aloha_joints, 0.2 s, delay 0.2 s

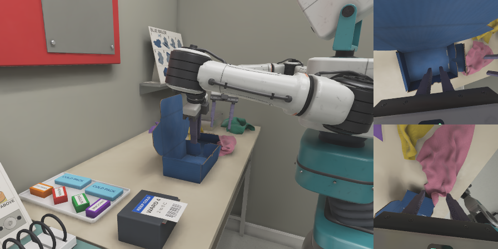R joints 100 50 -101 85 -70 81 -81, 511 -250 120, -4 26 -97, -92 -39 -7, 70. L joints 101 23 -100 92 -81 66 -103, 506 0 129, 13 -29 -95, 13 -94 31, 24. Torso joints 376. Base. Camera 74 784 429, 50 -83 -27, -85 -52 3
[1.755, 0.400, -1.740, 1.604, -1.418, 1.144, -1.800, 0.19, 1.739, 0.877, -1.760, 1.478, -1.216, 1.414, -1.420, 0.55, 0.376, 0.000, 0.000, 0.000]

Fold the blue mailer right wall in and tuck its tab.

[1.598, 0.296, -1.608, 1.432, -1.355, 0.954, -1.911, 0.19, 1.675, 0.893, -1.785, 1.603, -1.273, 1.305, -1.288, 0.64, 0.376, 0.000, 0.000, 0.000]
